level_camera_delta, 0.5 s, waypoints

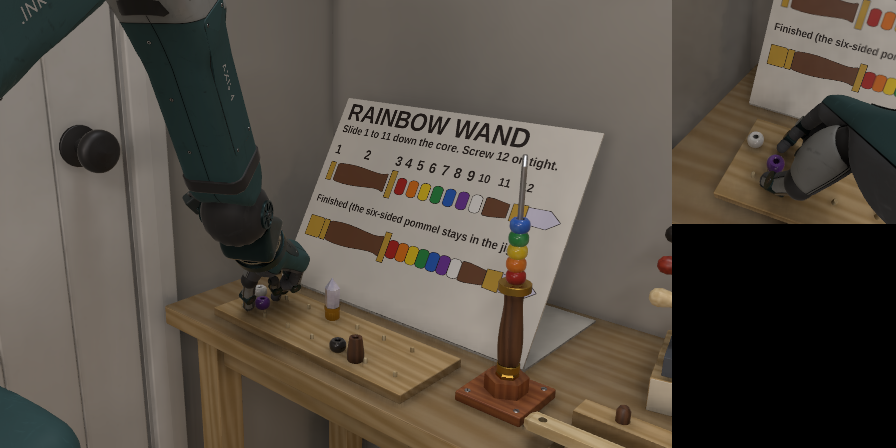R -98 405 926, -32 87 38, 76 0 65, 17, tips 15 25 125, 15 69 126, 7 44 74. Camera 434, 0 31 95, 100 0 0

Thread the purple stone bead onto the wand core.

R501502500500500500490t500506500i500492500m500500500
